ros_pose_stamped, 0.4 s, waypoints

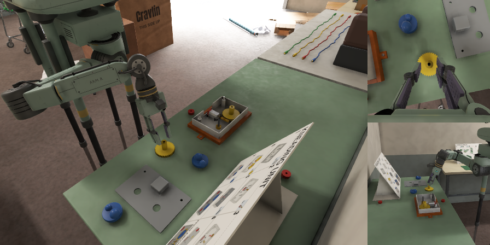R 610 -85 64, 38 -8 -92, -21 -98 0, 36. Base. Camera 1060 -445 622, -52 54 -66, 74 67 -3
pose: {position: {x: 0.6104, y: -0.0846, z: 0.0643}, orientation: {x: 0.974, y: -0.104, z: 0.198, w: 0.022}}
gripper: {position: 0.0357}
base: {forward: 0.0000, left: 0.0000, turn_left: 0.000}

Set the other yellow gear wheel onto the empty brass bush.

pose: {position: {x: 0.6167, y: -0.0862, z: 0.0396}, orientation: {x: 0.974, y: -0.105, z: 0.199, w: 0.022}}
base: {forward: -0.0001, left: 0.0000, turn_left: 0.000}
